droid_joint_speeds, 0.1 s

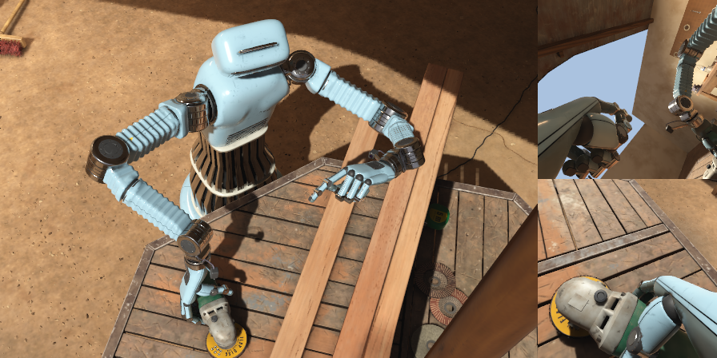R joints 128 96 -122 106 -92 61 -41, 594 -374 791, 39 61 -69, 4 -76 -65, 93, tips 16 34 128, 25 144 128, 7 142 127, -10 141 122, -27 146 107. L joints 74 48 -19 89 130 -52 -66, 614 -24 1043, 32 -68 -66, 14 72 -68, 0, tips 35 -119 86, 32 -167 127, 6 -62 69, -9 -58 63, -22 -57 57. Torso joints 183. Camera 1104 -544 2201, -46 30 -83, 52 85 1

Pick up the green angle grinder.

[-0.01, 0.00, 0.00, -0.01, 0.00, -0.01, -0.01, 0.29, 0.000, 0.000, 0.000, 0.000, -0.015, 0.000, 0.001, -0.013, -0.002, -0.001, -0.019, 0.000, 0.000, -0.014, 0.000, 0.01, 0.00, -0.01, 0.00, 0.00, 0.00, 0.00, 1.00, 0.000, 0.000, 0.000, 0.000, 0.000, 0.000, 0.000, 0.000, 0.000, 0.000, 0.000, 0.000, 0.000, 0.000, 0.000, 0.000]
